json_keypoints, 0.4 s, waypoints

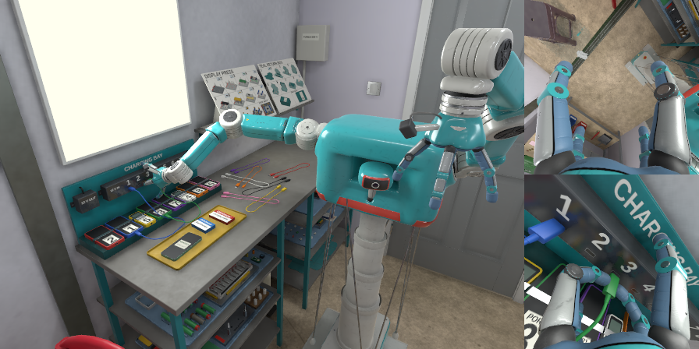R 384 -830 156, 1 -91 -41, -100 -1 -1, 11, tips 0 -11 111, 76 0 122, 0 13 111, -76 0 121. L 537 220 487, 0 -1 -100, 0 -100 1, 126, tips 0 73 123, 73 0 123, 0 -73 123, -73 0 123. Base. Camera 1117 241 741, -75 -51 -42, -56 83 -2
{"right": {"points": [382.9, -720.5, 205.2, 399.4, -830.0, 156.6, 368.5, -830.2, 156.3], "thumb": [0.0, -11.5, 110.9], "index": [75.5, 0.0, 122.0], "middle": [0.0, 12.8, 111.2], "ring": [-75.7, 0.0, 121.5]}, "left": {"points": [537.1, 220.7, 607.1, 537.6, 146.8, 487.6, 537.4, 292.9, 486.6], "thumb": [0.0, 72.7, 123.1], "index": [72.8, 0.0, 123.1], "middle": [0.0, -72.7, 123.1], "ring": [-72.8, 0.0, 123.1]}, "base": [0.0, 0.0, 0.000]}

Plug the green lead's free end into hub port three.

{"right": {"points": [381.8, -732.1, 205.7, 392.9, -841.7, 157.1, 372.9, -841.8, 156.9], "thumb": [0.0, 12.0, 84.8], "index": [75.7, 0.0, 122.2], "middle": [0.0, -20.2, 69.4], "ring": [-75.9, 0.0, 121.3]}, "left": {"points": [537.5, 219.5, 607.1, 538.0, 145.7, 487.5, 537.8, 291.8, 486.7], "middle": [0.0, -72.8, 123.1]}}
